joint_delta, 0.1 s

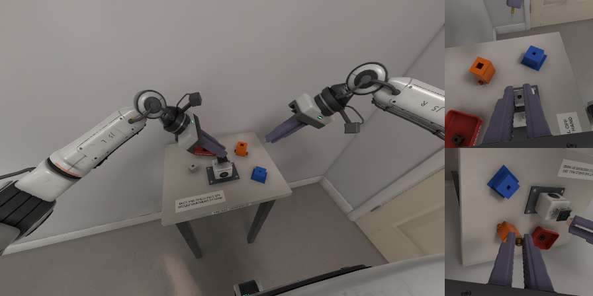R joints 73 74 -64 109 -77 68 -148, 488 -266 943, 32 48 -82, -9 87 48, 13. L joints 68 17 -61 85 -94 73 -29, 499 -95 909, 1 -66 -75, -100 -2 0, 15. Torso joints 296. Base. Camera 150 -18 1269, 70 -16 -70, -22 -98 0

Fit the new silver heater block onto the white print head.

R499501500500501499499495 L490499494499490488494495 B500500500
